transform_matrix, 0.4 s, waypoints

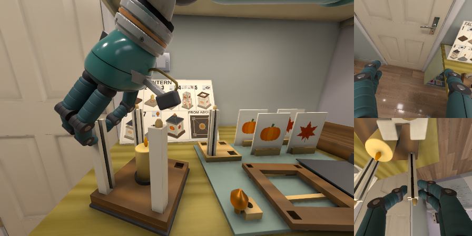R 385 130 151, 18 58 -80, -96 28 -1, 17, tips 0 -18 146, 12 17 147, -12 16 147. L 318 472 316, 75 15 -64, 21 -98 1, 126, tips 0 75 145, 12 -74 147, -12 -74 147. Base. Head 0 14. Camera 201 0 214, 97 0 -24, 0 -100 0
right matrix: -0.221 -0.959 0.176 0.385 -0.766 0.283 0.578 0.130 -0.604 -0.007 -0.797 0.151; gripper: 0.017; thumb: 0.000 -0.018 0.146; index: 0.012 0.017 0.147; middle: -0.012 0.016 0.147
left matrix: 0.623 0.208 0.754 0.318 0.141 -0.978 0.154 0.472 0.769 0.011 -0.639 0.316; gripper: 0.126; thumb: 0.000 0.075 0.145; index: 0.012 -0.074 0.147; middle: -0.012 -0.074 0.147
base: 0.000 0.000 0.000
head: -0.001 0.245

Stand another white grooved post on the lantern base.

right matrix: -0.212 -0.962 0.170 0.386 -0.764 0.272 0.585 0.130 -0.609 -0.006 -0.793 0.150; gripper: 0.040; thumb: 0.000 -0.031 0.146; index: 0.012 0.030 0.147; middle: -0.012 0.030 0.147
left matrix: 0.625 0.208 0.753 0.318 0.141 -0.978 0.154 0.472 0.768 0.010 -0.640 0.317
head: 0.005 0.244
